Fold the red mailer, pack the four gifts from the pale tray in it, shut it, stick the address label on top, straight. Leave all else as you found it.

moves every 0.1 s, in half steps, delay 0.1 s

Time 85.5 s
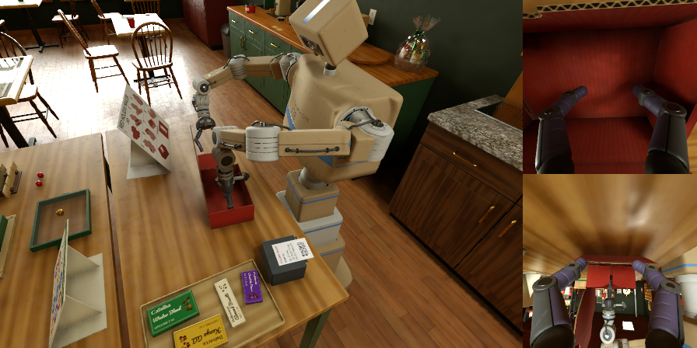C541 R442694516522570432595500530066t500458646i500541647e476618578 L471699432500600500530500405066t500541646i500459647e505602398

R511528484 L504520500
R512532471 L503514501
R515524460 L503516498
R518510453500502500500 L503518498
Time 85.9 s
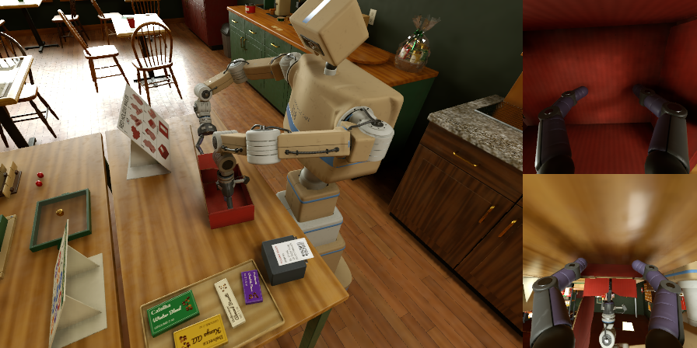C541 R444700511522570432595500530066t500458646i500541647e475622575 L471701432500600500530500405066t500542646i500460646e505604398

R524492456501502494500
R529478463505500485500
R523472466508498464500
R515470467511496446500e438476380 Li500498502
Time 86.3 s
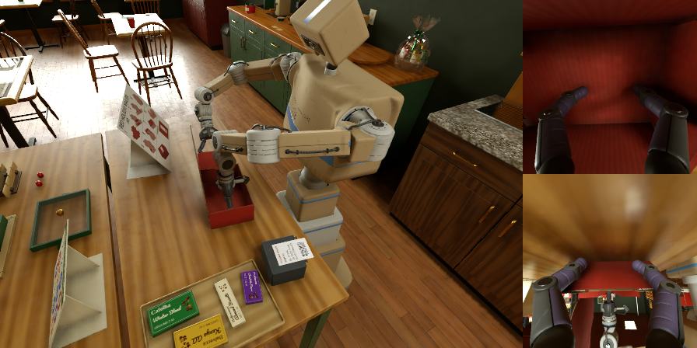C541 R449697504530569434595487530066t500458646i500541647e473623571 L471701432500600500530500405066t500542646i500460646e505604399

R508464464512498438500e435470335
R503456460515506438500e459478334 Lt500498501i500497502
R504454457517516444500e484494375
R509462459516524454500e495502437
